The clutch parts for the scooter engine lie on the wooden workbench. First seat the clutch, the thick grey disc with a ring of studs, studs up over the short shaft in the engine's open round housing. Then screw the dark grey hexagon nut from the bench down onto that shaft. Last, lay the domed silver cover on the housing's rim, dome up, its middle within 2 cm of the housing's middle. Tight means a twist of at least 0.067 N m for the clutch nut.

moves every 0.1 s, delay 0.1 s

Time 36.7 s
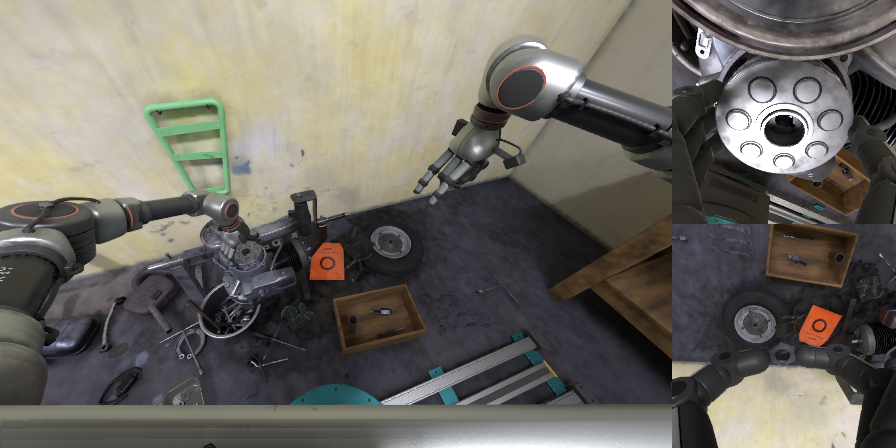C548 R570583352500600500410500457018t500480629i523590638m500516631r477590638e634543297 L415676369499600500566500575101t500560646i523447647m500442647r477445647e381574307 E500549

L500501500
L500501500
L500501500500499499500
L500501500
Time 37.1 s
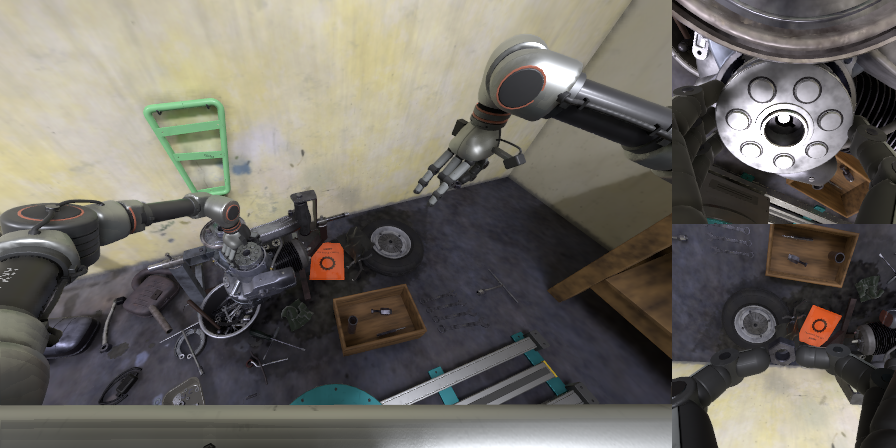C548 R570583352500600500410500457018t500480629i523590638m500516631r477590638e634543297 L415678369499600500566500575101t500560646i523447647m500442647r477445647e382575308 E500549

L500502499500500500500
L500497500500500500500
hold
L500497500
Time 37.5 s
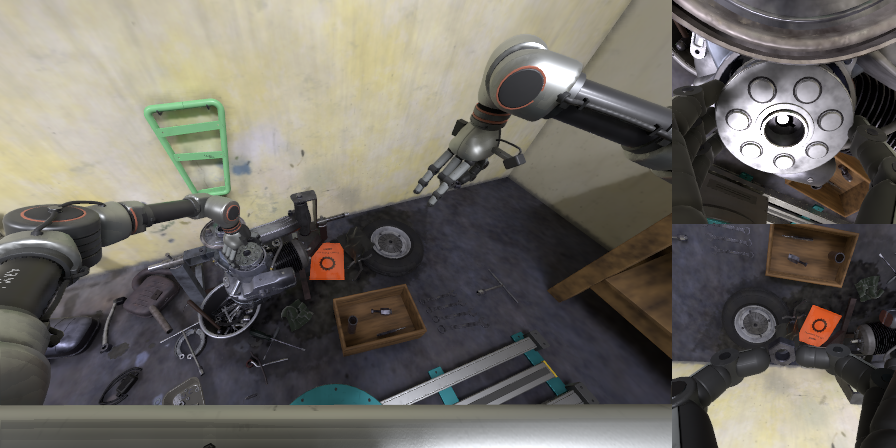C548 R570583352500600500410500457018t500480629i523590638m500516631r477590638e634543298 L415678370500600500566500575101t500560646i523447647m500442647r477445647e382576308 E500549

hold
hold
hold
L501497499501500502500
L501497498502500503500
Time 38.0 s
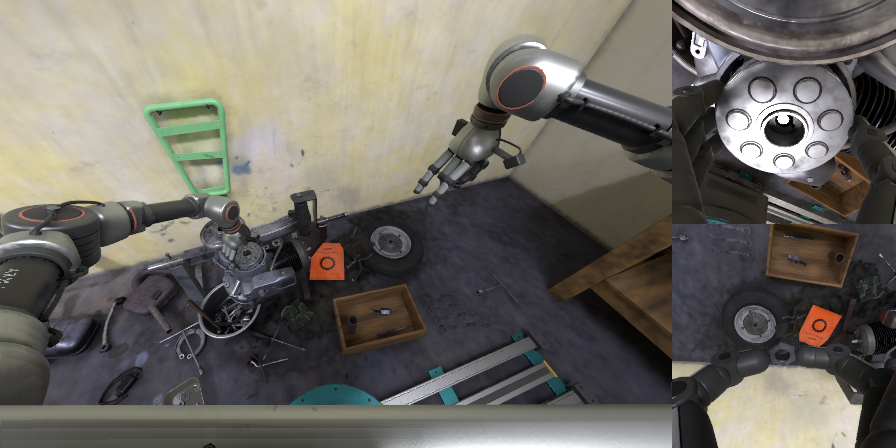C548 R570583352500600500410500457018t500480629i523590638m500516631r477590638e634543297 L415678369500600500566500576101t500560646i523447647m500442647r477445647e382576307 E500549

L501498498503500504500
L501498498503500504500
L501498499
L500499500
